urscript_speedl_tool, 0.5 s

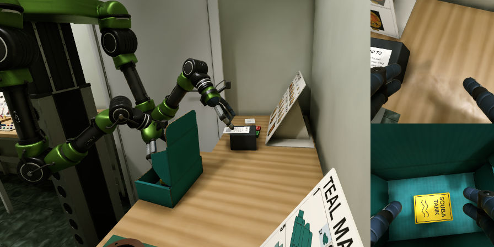R -101 351 686, 41 87 -28, -51 -4 -86, 80, tips 0 -49 146, 12 48 147, -12 48 146. L 137 269 797, 54 84 -1, -17 10 -98, 81, tips 0 50 146, 12 -49 147, -12 -49 147. Base. Camera 1247, -4 31 95, 99 13 0

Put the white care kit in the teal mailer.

speedl(in_tool([0.007, 0.000, -0.011, 0.01, 0.09, 0.01]), a=5) # right
rq_move(91) # right
set_thumb([0.000, 0.000, 0.000]) # right
set_index([0.000, 0.000, 0.000]) # right
set_middle([0.000, 0.000, 0.000]) # right
speedl(in_tool([0.030, -0.183, 0.078, 0.31, 0.56, 1.15]), a=5) # left
rq_move(83) # left
set_thumb([0.000, 0.002, 0.000]) # left
set_index([0.000, -0.003, 0.000]) # left
set_middle([0.000, -0.002, 0.000]) # left
set_base([0.000, 0.000, 0.000])
